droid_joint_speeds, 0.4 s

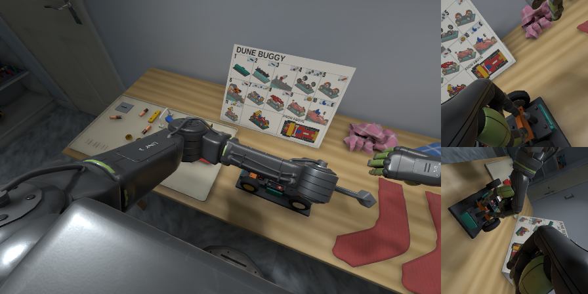R joints 40 68 -45 99 114 -55 -90, 475 -270 159, 43 17 -89, -7 99 16, 0, tips 21 44 80, 17 48 124, 6 43 75, -10 40 66, -22 39 60. L joints 60 1 -89 97 23 -92 92, 412 -121 80, -1 -7 -100, -100 4 0, 12, tips 16 -24 125, 16 -58 126, 7 -45 64, -10 -42 57, -22 -41 52. Torso joints 447. Base. Head 22 55. Camera 90 24 625, 53 22 -82, 38 -93 0

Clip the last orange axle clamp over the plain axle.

[0.00, 0.00, 0.00, -0.01, 0.00, 0.00, 0.00, 1.00, 0.000, 0.000, 0.000, 0.000, 0.000, 0.000, 0.000, 0.000, 0.000, 0.000, 0.000, 0.000, 0.000, 0.000, 0.000, -0.02, 0.01, -0.01, 0.00, -0.03, 0.04, 0.01, 1.00, -0.005, 0.000, 0.000, 0.000, 0.000, 0.000, 0.000, 0.000, 0.000, 0.000, 0.000, 0.000, 0.000, 0.000, 0.000, 0.000, 0.000, 0.000, 0.000, 0.00, 0.00]
